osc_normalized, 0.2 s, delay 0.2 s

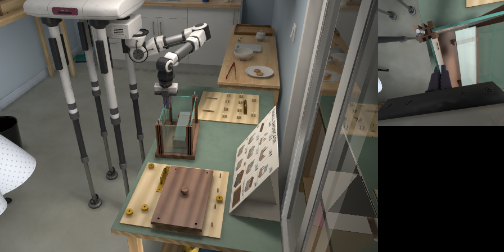R 465 -259 165, 0 1 -100, 99 10 0, 4. Base. Camera 873 -1618 965, -18 82 -55, 98 20 -1

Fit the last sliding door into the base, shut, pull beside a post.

[-0.007, 0.006, -0.014, 0.000, 0.000, 0.000, 1.00, 0.000, 0.000, 0.000]
